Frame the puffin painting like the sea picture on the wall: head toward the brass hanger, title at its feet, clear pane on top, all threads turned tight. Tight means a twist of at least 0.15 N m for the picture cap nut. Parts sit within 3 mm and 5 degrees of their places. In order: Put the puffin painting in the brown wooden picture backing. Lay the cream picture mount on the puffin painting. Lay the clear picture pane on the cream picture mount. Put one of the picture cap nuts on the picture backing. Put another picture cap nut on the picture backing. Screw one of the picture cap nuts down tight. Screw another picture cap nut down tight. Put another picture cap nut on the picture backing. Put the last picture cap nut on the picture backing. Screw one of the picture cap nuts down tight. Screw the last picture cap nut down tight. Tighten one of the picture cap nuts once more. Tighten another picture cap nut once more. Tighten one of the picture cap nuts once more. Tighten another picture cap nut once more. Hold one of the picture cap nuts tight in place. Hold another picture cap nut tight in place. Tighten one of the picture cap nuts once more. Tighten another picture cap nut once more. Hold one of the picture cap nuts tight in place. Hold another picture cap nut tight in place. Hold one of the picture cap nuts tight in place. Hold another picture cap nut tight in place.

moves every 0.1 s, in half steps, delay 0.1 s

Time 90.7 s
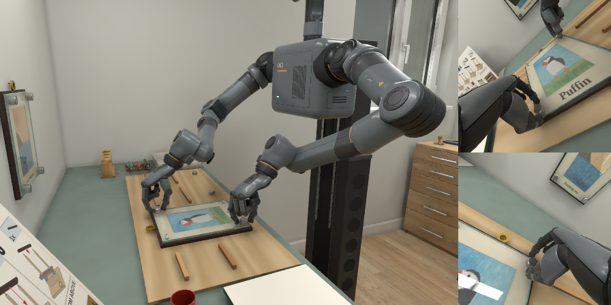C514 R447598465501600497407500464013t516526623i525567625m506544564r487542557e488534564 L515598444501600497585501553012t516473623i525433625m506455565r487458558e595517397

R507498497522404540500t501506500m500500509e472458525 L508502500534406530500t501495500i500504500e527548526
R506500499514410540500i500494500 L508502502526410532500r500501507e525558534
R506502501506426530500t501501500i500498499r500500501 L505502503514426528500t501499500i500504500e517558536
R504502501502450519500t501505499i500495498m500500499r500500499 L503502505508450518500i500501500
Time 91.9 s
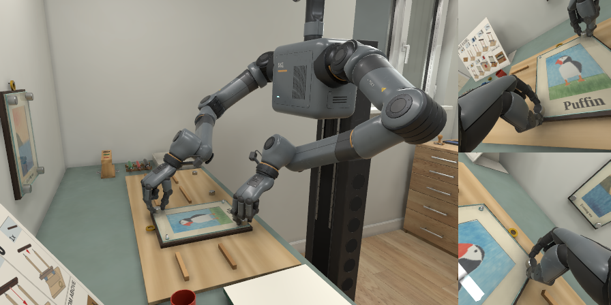C514 R447598465498600501413499451007t515529623i525562625m506544569r487540561e486532564 L515598444498600502577500564007t517470623i525436624m506456570r487460562e595519398

R502506511459596483500t502509498i499490497m500500497r500501498e546554494 L500502508456596496500t501491498i499508498m500500497
R504506509461592491500m500500497r500501498e551550491 L504502509460592504500i499509497m500500497r500499498
R507506508470574498500t503509498m500501498e544540485 L507502508470574506500m500500497r500499498
R505506503482550500500t502507499i499493498e530526484 L505502505483550504500t501494498i499507498m500500499r500499499
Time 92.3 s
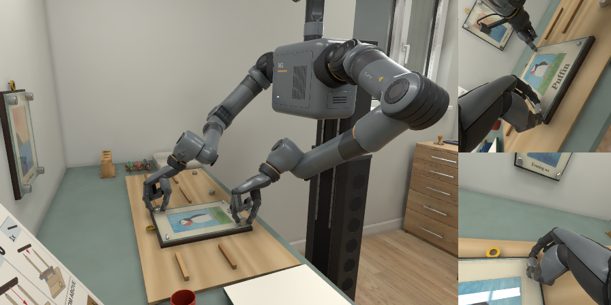C514 R448599466501595469402508520007t516529623i525562625m506544565r487541558e496543563 L514597444490595470599509495006t516469623i525436624m506456566r487460559e594511395

R502504500498508502500t501502499i500497499m500500501r500500501 L503502503498508500500t501499500i500503500m500500501r500500501
R498500500512468501500t500499500i500501500 L502500502513468495500t500501500i500501500r500501501
R497498497526436504500t499498500i500501500 L498500500528436494500t500502500i500499500r500501501e486526507
R495496495537414508500t499498500i500501500 L497498495538414494500t500503500i500499500
